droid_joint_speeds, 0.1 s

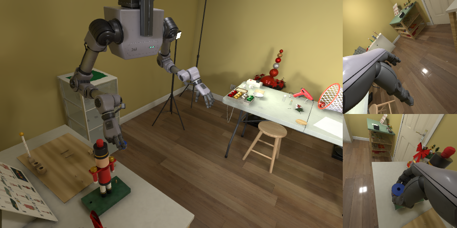R joints -31 16 128 0 -57 49, 342 -318 236, 16 27 -95, 87 -49 1, 33, tips 15 22 124, 23 70 125, 5 70 125, -12 42 56, -28 39 51. L joints -38 22 132 0 -52 15, 307 345 240, 10 12 -99, -99 6 -9, 96, tips 15 12 123, 26 -105 124, 5 -106 125, -16 -106 122, -40 -102 103. Torso joints 774. Base. Camera 1051 -720 898, -60 61 -51, 68 73 7

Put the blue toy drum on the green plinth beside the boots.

[-0.04, 0.01, 0.01, -0.01, 0.02, 0.02, 0.81, 0.000, 0.000, 0.000, 0.000, 0.000, 0.000, 0.000, 0.000, 0.000, 0.000, 0.000, 0.000, 0.000, 0.000, 0.000, -0.04, 0.00, 0.01, -0.01, 0.02, 0.01, 0.00, 0.000, 0.000, 0.000, 0.000, 0.000, 0.000, 0.000, 0.000, 0.000, 0.000, 0.000, 0.000, 0.000, 0.000, 0.000, 0.000, 0.155, 0.050, 0.00]
